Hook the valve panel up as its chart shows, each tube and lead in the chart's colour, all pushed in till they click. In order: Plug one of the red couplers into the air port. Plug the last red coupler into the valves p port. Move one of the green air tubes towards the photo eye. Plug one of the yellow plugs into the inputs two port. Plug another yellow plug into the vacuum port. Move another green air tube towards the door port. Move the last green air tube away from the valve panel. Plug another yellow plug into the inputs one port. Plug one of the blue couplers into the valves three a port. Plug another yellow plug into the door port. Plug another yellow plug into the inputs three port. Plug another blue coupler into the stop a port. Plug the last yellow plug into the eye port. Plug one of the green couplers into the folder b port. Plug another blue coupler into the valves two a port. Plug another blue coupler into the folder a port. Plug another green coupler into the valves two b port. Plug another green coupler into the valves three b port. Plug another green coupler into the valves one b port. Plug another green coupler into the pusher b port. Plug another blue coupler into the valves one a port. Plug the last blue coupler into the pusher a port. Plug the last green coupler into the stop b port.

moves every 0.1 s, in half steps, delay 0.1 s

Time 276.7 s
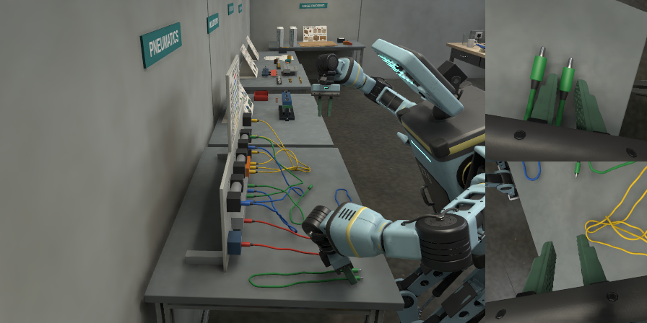C524 R585624643497597476400500510027e651607679 L576689470549587501503500400021e601620416

L506502500
hold
L500502500500498500479
L500504500
hold
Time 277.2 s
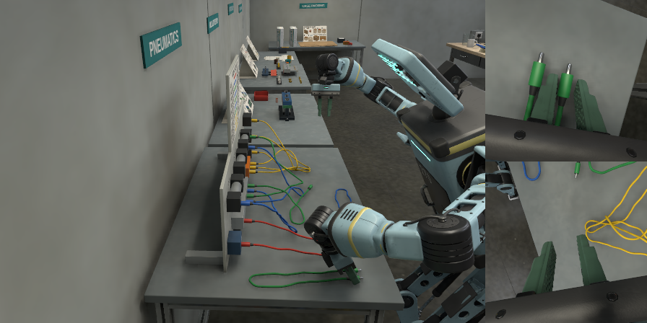C524 R585624643497597476400500510027e651607679 L577689470549587502503500400020e601620415

hold
hold
hold
L498492506502498500500
L496476508502492500500
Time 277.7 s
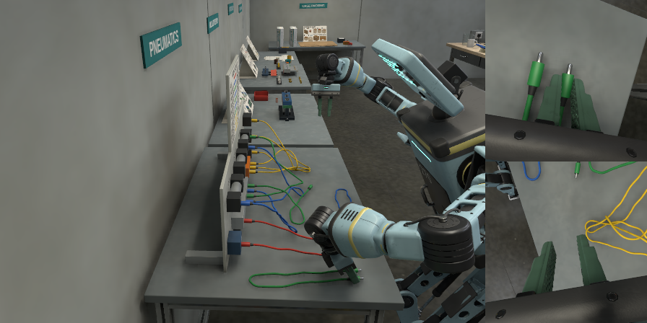C524 R585624643497597476400500510027e651607679 L577689470549587501504500400012e601620415

L491448513500484500500
L485424517500478500500
L483408523500472500500e504464498
L483400525500470500500e504456500
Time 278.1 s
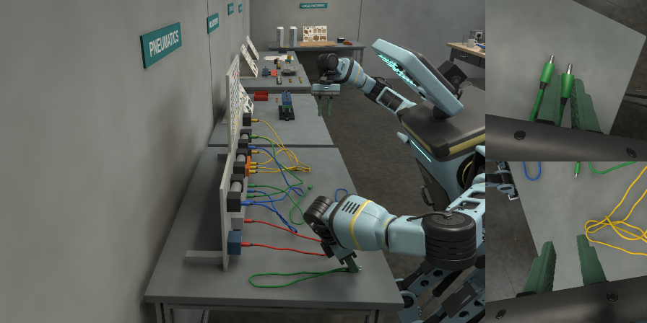C524 R585624643497597476400500510027e651607679 L576679473549587507514500401012e602617414

L483398525500468498500e506456500
L483400527502466498500
L480408535502458498500
L476416543500448500500
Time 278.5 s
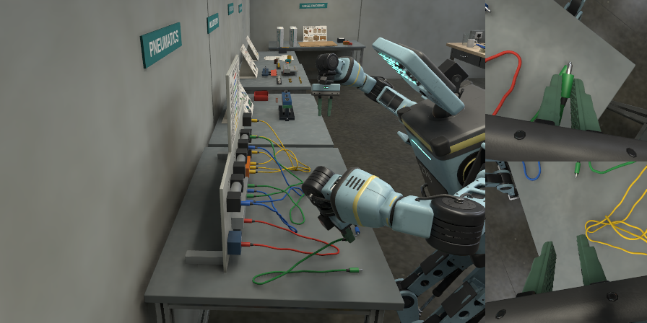C524 R585624643497597476400500510027e651606679 L572657478546587519538500408012e603608414

L471424556500438500500e502462508
L468430566502428500500
L466434568502424500500
L464434568502422500500
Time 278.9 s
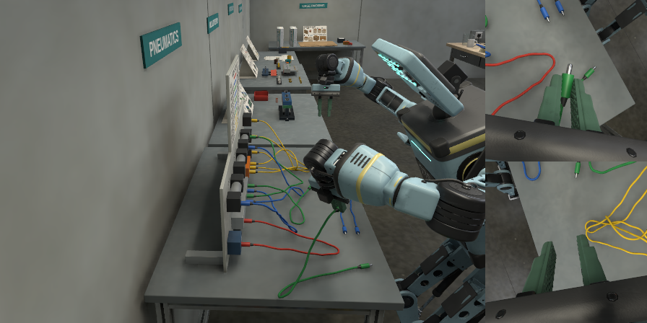C524 R585624643497597476400500510027e651607679 L566640490533587538575500434012e604600416

L464438570500420498500e503452516
L464438572500422498500e503444522
L466442572502422500500e500442530
L464452570502422500500e498442538
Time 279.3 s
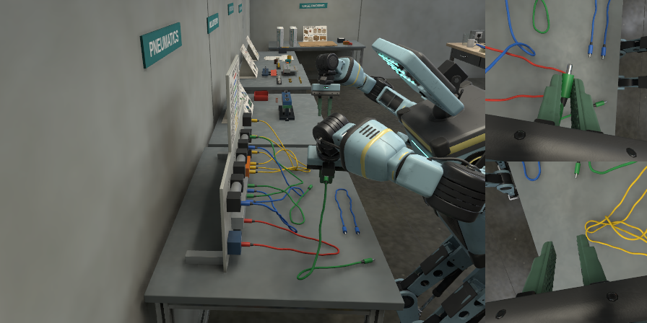C524 R585624643497597476400500510027e651606679 L559626506506587549599500487012e604590419

L460474570500422500500e495438550
L458502572500420498500e490438565
L456524575502420500500e484438583
L454540575500422500500e481442601
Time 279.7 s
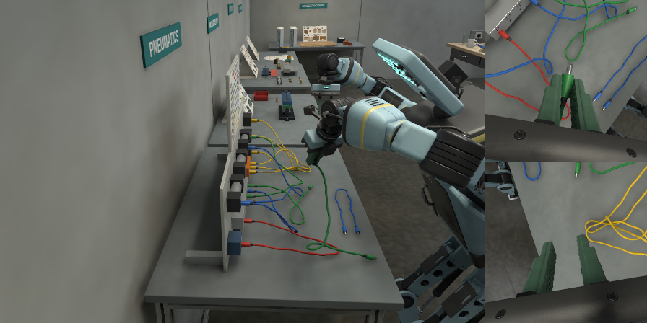C524 R585624643497597476400500510027e651606679 L549621523474587543585500552012e602574435

L454546573500424500500e476456617
L452546569500426500500e464488618
L449552561500432500500e450528607
L447560553500442500500e449548597
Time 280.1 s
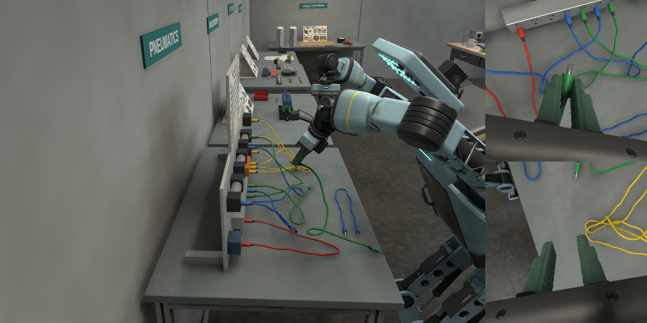C524 R585624643497597476400500510027e651606679 L540629537457587525550500586012e597569454

L442572537500456500500
L441580523500470500500
L441584513500478500500
L438586509500482500500
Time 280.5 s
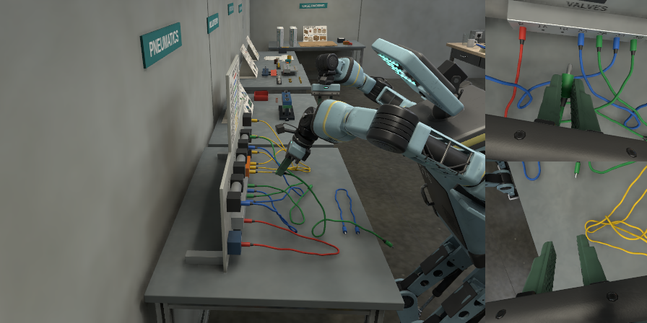C524 R585624643497597476400500510027e651607679 L528644546451586509518500598012e588580473

L444586507500486500500e479560547
L454586505498490500500e484556543
L466584502e486556533
L474582501
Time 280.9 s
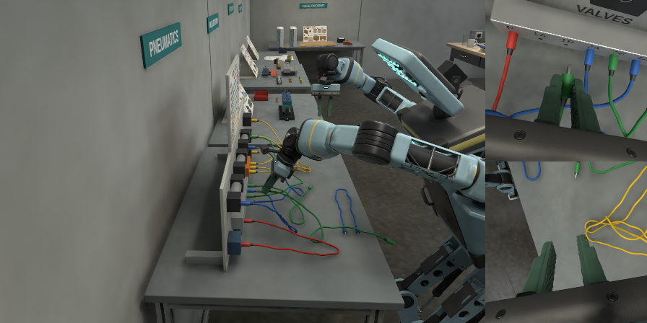C524 R585624643497597476400500510027e651607679 L516662549450587504507500600012e583593483

L484564499500500500500
L490538499
L496520498
hold
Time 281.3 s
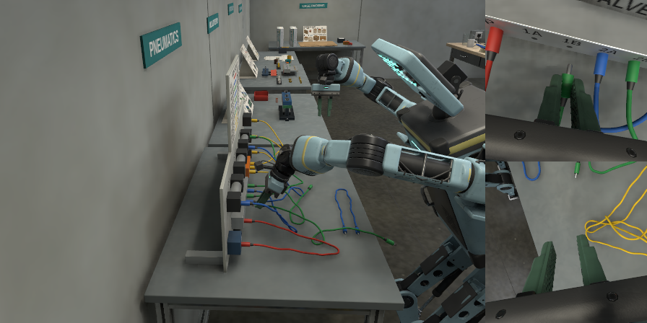C524 R585624643497597476400500510027e651607679 L512675549450586503507500600012e581602487

hold
hold
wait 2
L496500500
L492500498
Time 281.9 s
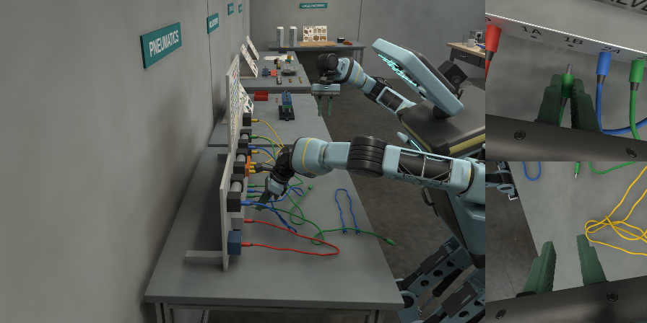C524 R585624643497597476400500510027e651607679 L512676549450586503507500600012e581603487

L486502497
L482502497
L486502497
L490500499
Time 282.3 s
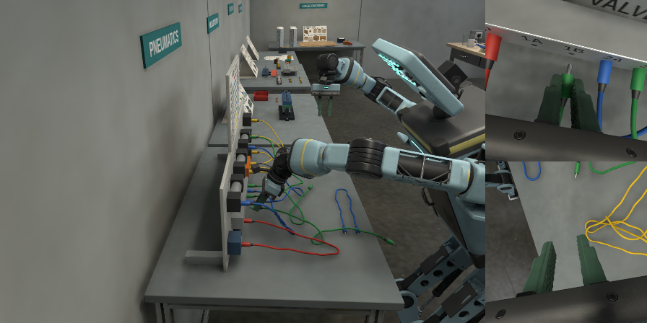C524 R585624643497597476400500510027e651607679 L509676548450587503507500600012e581605487

L494500498
hold
hold
L500498500
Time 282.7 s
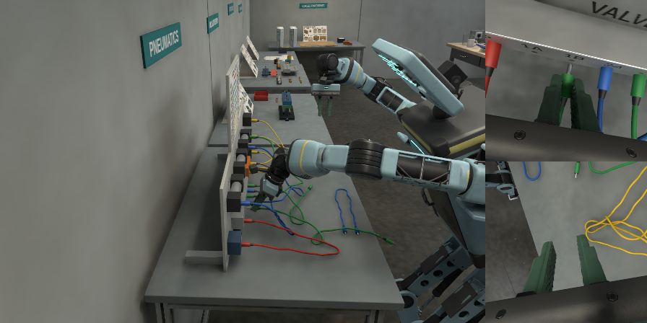C524 R585624643497597476400500510027e651607679 L508676548450587503507500600012e581606488

L498496500
L496496500
L494498500500502498500
L488502501
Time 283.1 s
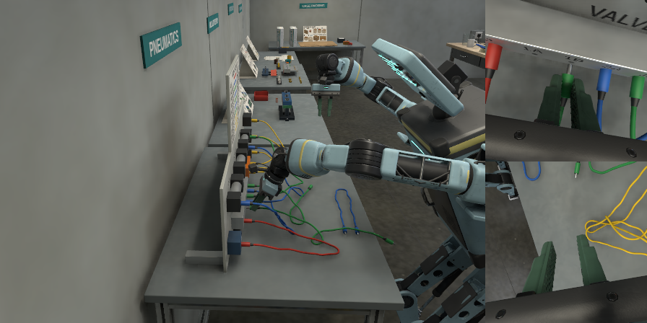C524 R585624643497597476400500510027e651607679 L507676548450587504507500600012e581606488

L484504499500500500500
L484502499500498502500
L482500499500498504500
L476500499
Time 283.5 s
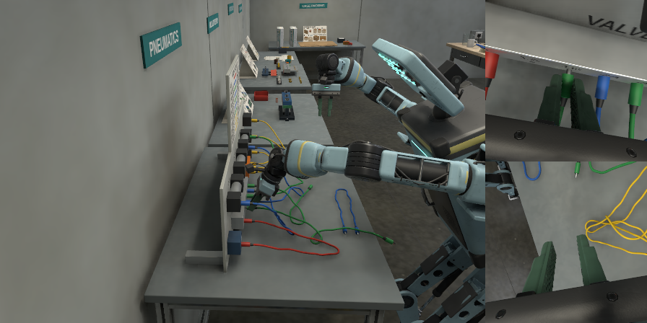C524 R585624643497597476400500510027e651607679 L505676548451587504507500600012e581608489

L470502498500500506500
L474502497
hold
hold
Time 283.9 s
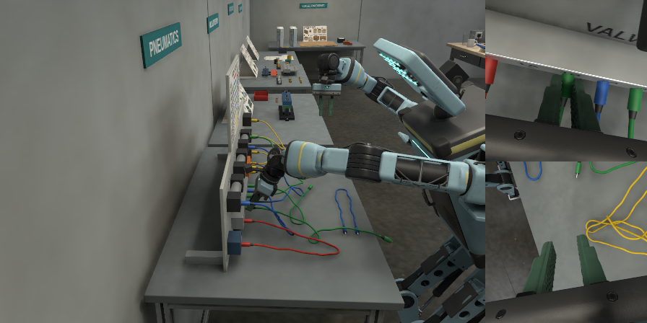C524 R586624643497597476400499510027e651607679 L504676549450587504507500600012e581610491

L490500497500500504500
L502500496500500500500e502484492
L504498496
hold
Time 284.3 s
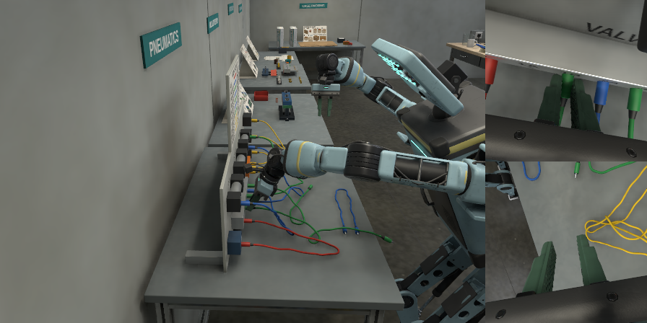C524 R584624643497597476400500510027e651607679 L504676549451587504508499600012e581608490

hold
hold
L502498498
L500500498498500500515
L498500498498500500508
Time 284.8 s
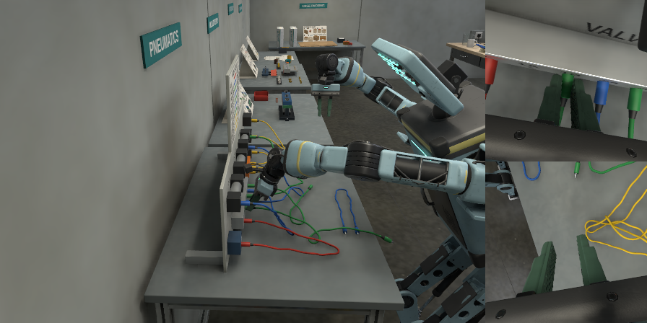C524 R585624643497597476400500510027e651606679 L504676549450587504508499600012e581608490

hold
L500500500
hold
L506498500
L510498499500500500480
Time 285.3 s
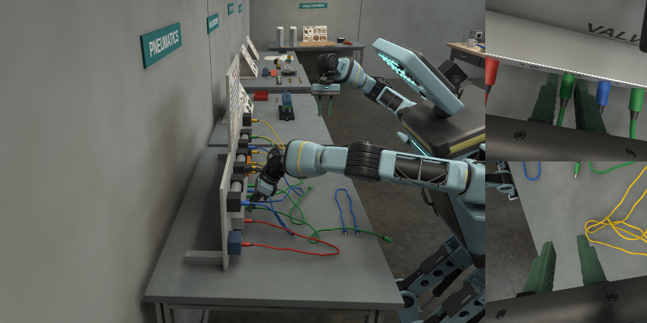C524 R585624643497597476400500510027e651606679 L504676548450587504508500600020e581608491

hold
hold
hold
hold
L498502498
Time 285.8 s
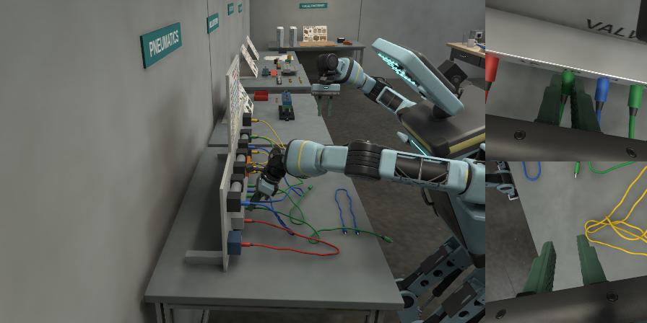C524 R585624643497597476400500510027e651606679 L504676548450587504508500600012e581607490

L492502498500498500500
L484502499500498502500
L478502499500500504500
L478502497
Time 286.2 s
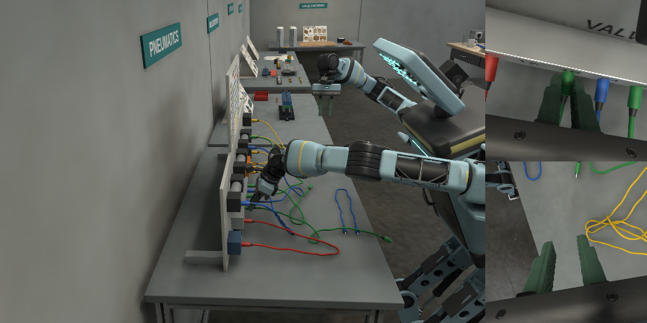C524 R585624643497597476400500510027e651606679 L504676549451587504507500600012e581608491

hold
L478502497
hold
L480502497
L490502497500500504500
L502500496500500502500
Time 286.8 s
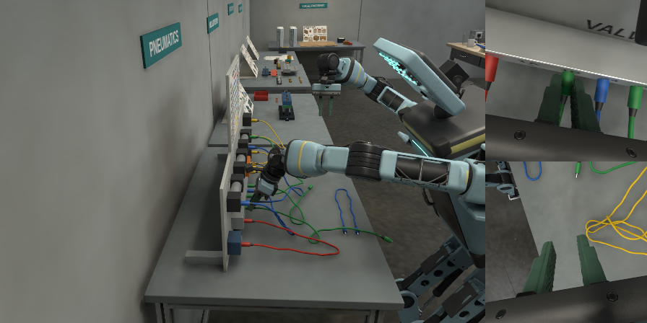C524 R585624643497597476400500510027e651606679 L504676549451587504508500600012e581609491

L504500498500500500500
L504500498
hold
hold
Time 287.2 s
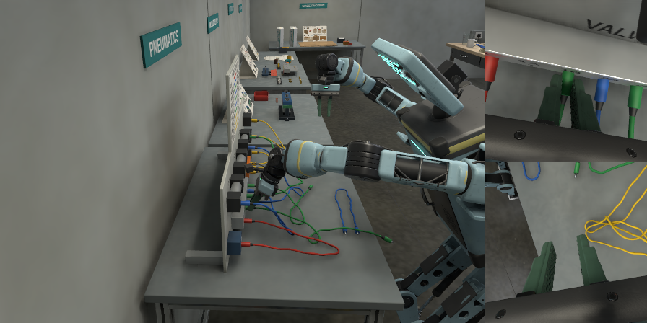C524 R585624643497597476400500510027e651606679 L504676548450587504508500600012e581608490

R505504486500494500500 L504500498500500500515
R510512467500488500500 L504498498500500498514
R517522439502478500500 L508490498500498498500
R525530414502468500500e484496495 L512474497
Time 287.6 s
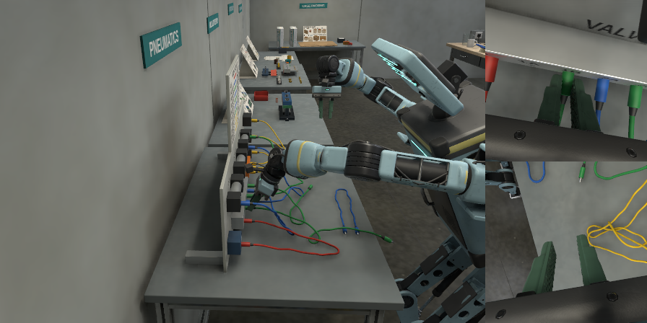C524 R586626638499597476400500504027e650607679 L504676548451587505508499600012e581608489

R532534396502462500500e473492491 L518432497
R536536386502458500500e461486486 L528388494
R538538382500458500500e453484483 L533392488500504500500
R532542384500458500500 L531430478500510498500
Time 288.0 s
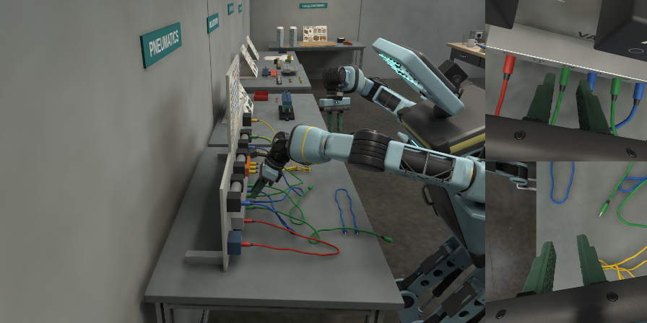C524 R593634615506598479403500474027e645605677 L509659547450587504508499600026e582598486

R530542384500456500500 L533452452498518496500e514446423
R532542382500456500500 L546466425498528494500
R534540382502458502500e409484443 L559468407500538492500
R534540382502458502500e404482429 L564470394498542492500
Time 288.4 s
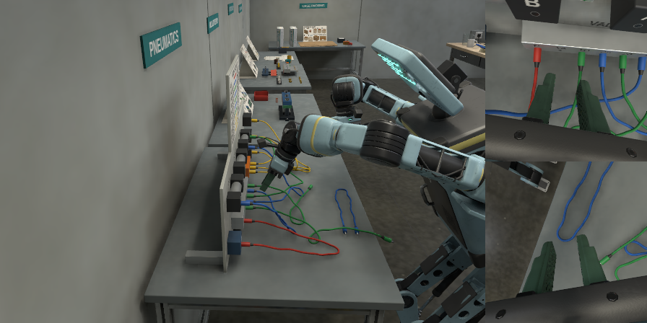C524 R600643590512598483417500445027e629602670 L518649535454588511524500597026e585587469

R532540382500456500500e403484417 L564474390498544492500
R532542384500456500500 L562476390496544492500
R532540384500458502500 L562474390496544492500
R532540382500458502500e417502376 L564472390496546492500e562518388
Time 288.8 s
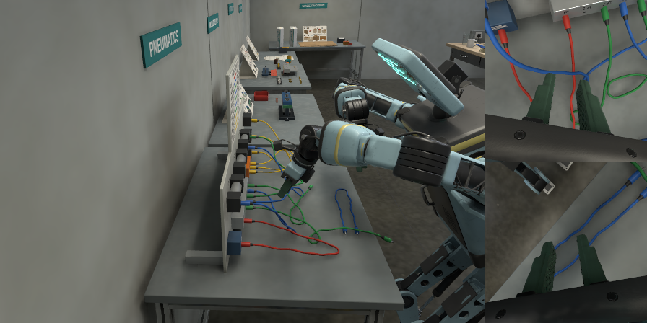C524 R607652565516598489439501421027e608599652 L531643512464591522554501584026e593585439

R532540382500458502500e429506366 L566474388494546492500e567520400
R532542384500458502500e440514361 L564474388494544492500e567524412
R532550388498458502500e454522362 L564474390494544494500e570524422
R528560394498462502500e469532370 L564474390492544494500
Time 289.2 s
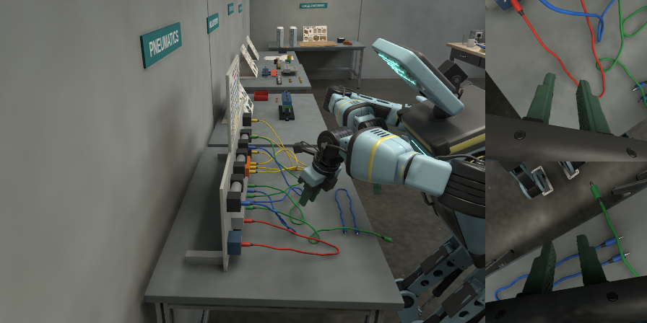C524 R614661540517598495467501405027e591600623 L545637488477593529579500562026e608589416

R521572417498470502500e480542397 L564474390492544494500
R515576443498480502500e490544424 L562474390492546496500e559546447
R506562472500490502500e496534458 L562474390492546496500e558544455
R499538490500496500500 L562474390490544497500
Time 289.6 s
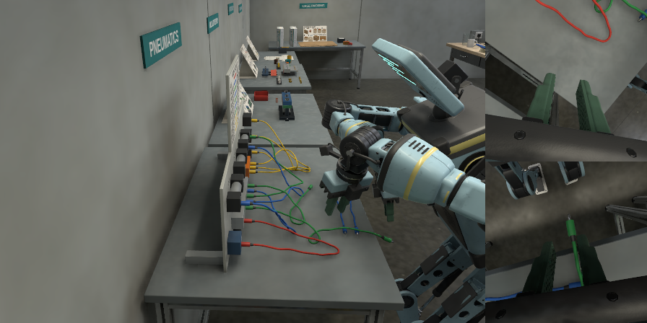C524 R619676524517598498487501401027e586609599 L559630464489595529595501532026e623597403

R498518498 L560474397490542497500
L555478407492536496500
L538484432494526498500
L524492457496518498500
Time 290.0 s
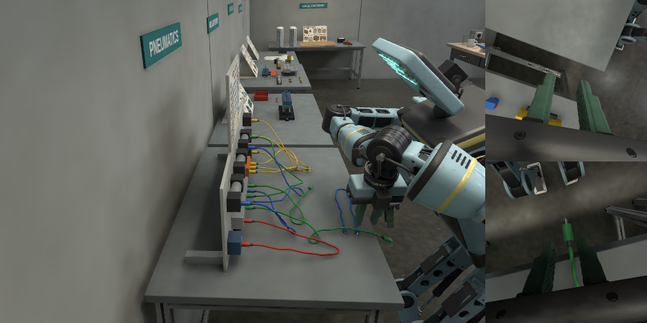C524 R619680523518598498488500401027e586612597 L571625443498597526600501504026e634603396

L511496479
hold
hold
hold
R498508500500502502500
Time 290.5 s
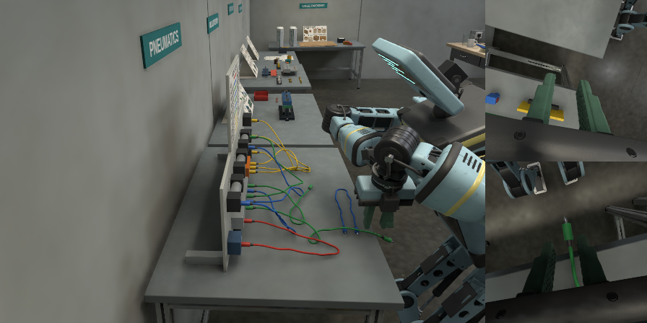C524 R619680524518598498488500401027e586612597 L574624439500597524600500498026e636604395

R498518502500504504500
R498534502500504502500
R498546500500504502500
R500552500
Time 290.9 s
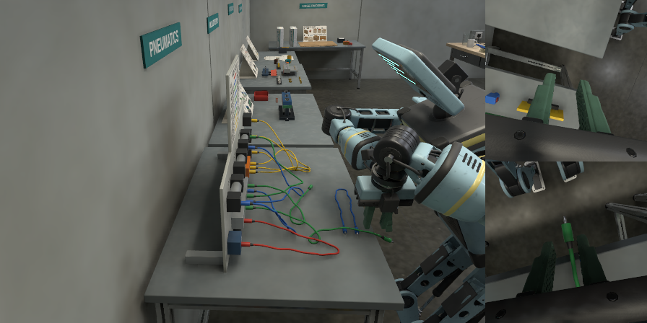C524 R618685524516599498485500401027e586613597 L574624439500597524600500498026e636604395

R500550500
R500538500
R500524500
hold
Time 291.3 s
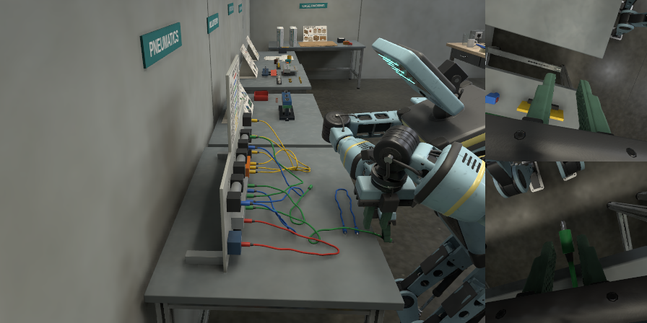C524 R618695524515599498485500401027e586620596 L573624439500597524600500498026e636604395

R500502500
hold
R500500500500500500474
hold
hold
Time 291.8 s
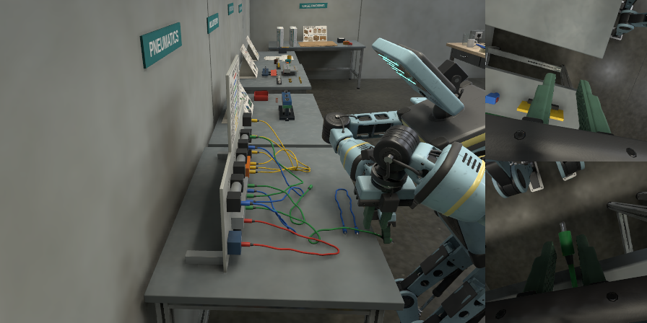C524 R618695524515599498485500401018e586620596 L573624439500597524600500498026e636604395

hold
hold
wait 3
R496488502498504498500e500486504
R492472504498510498500e499478516
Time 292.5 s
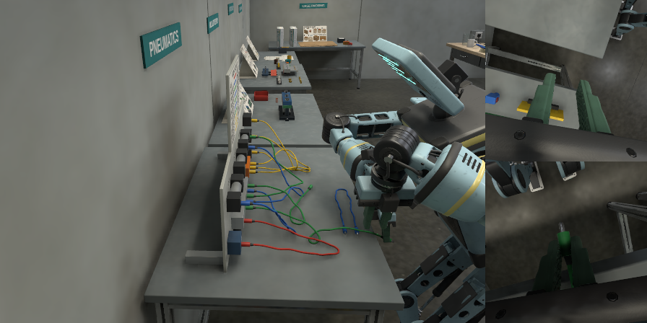C524 R618695524515599498485500401013e586620596 L573624439500597524600500498026e636604395

R484446507500520496500e500472528
R480422509500528494500e502462534
R476406509498534492500e504454544
R475400511498538492500e507452550
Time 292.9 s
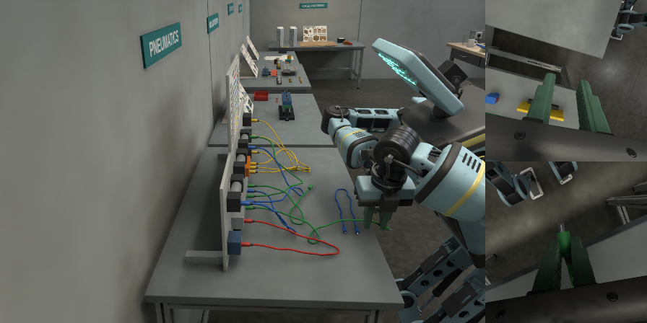C524 R614682525518598494468500405013e586614601 L573624439500597524600500498026e636604395

R469402518496544492500e511454557
R463406522496550492500e515456561
R452412531496558492500e520456571
R442422539494566492500e526466581
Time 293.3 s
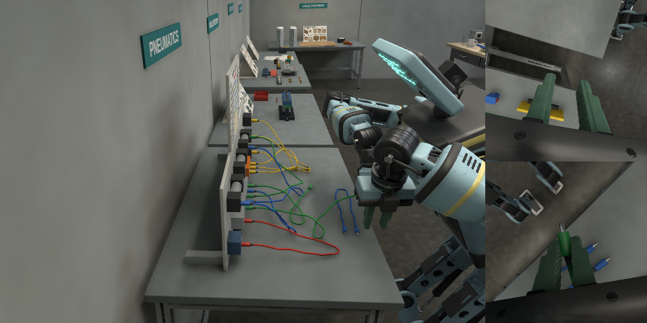C524 R607660529519597484437500422013e589603614 L573624439500597524600500498026e636604395

R436428544492572492500e533472584
R434430546490574495500e538468578
R434432548490574497500e542470576 L500502498
R435430548490574497500e544468564
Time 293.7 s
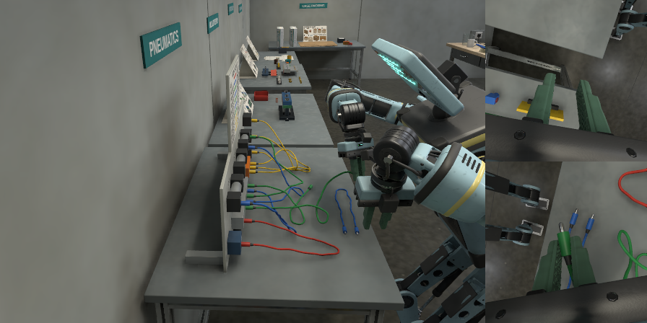C524 R593644539511594469406500467013e596596631 L573624439500597524600500498026e636604395

R433436550490576499500e545468558
R429444552490576501500e545470552
R425458554490576503500e540476542
R421474558492578502500e534484534
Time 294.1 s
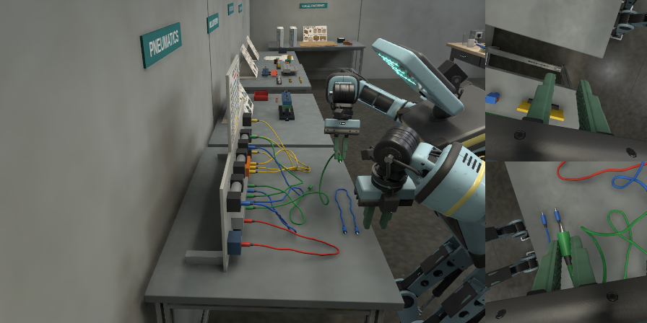C524 R578631550490591461403500524013e605590644 L573624439500597524600500498026e636604395

R417490563494578502500e527488527
R415496565494578504500e521488517
R413498565494578506500e515486509
R415500565494578506500e506486498
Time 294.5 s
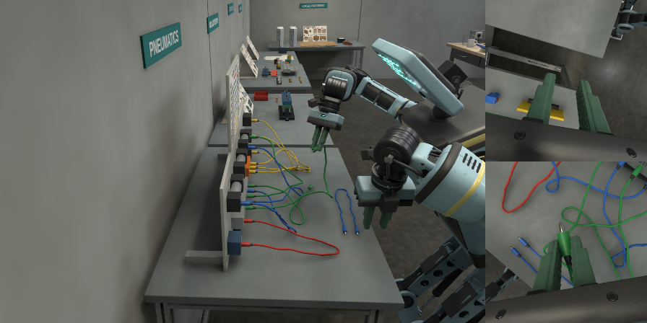C524 R560629564466589469433500574013e612587650 L573624439500597524600500498026e636604395

R419506559496574506500e497488490
R425520552498568506500e487494481
R432536542498558506500e481500477
R438554531500550506500
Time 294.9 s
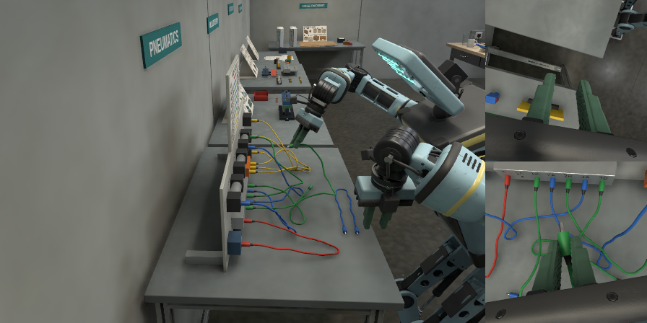C524 R543632577451586490480500598013e611585649 L573624439500597524600500498026e636604395

R435558522500538506500
R429552516500526506500
R422538510500514504500
R422524506e468522464
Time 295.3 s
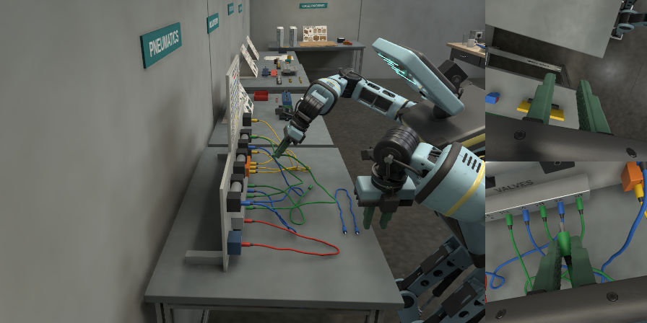C524 R525643582446584503507500600013e603590641 L573624439500597524600500498026e636604395

R440514503500500500500e474512465
R462508500
R482504499
hold
